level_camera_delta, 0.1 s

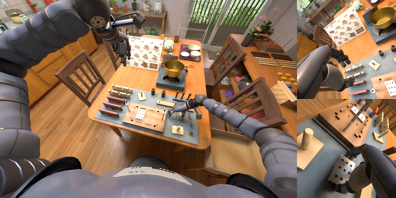R 210 676 345, 0 100 0, -99 0 14, 73, tips 15 2 125, 24 89 125, 6 89 125, -10 40 61, -21 40 55. L -101 253 402, 0 100 0, -8 0 -100, 33, tips 15 -23 124, 23 -71 125, 6 -71 125, -10 -40 67, -22 -39 59. Base. Camera 701, 0 81 59, 100 0 0

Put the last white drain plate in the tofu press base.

R500499500500501500485t500522499i499489500m499488499r500500499l500500499 L500500500500500500501t500500500i500500500m500501500r500500499l501500500
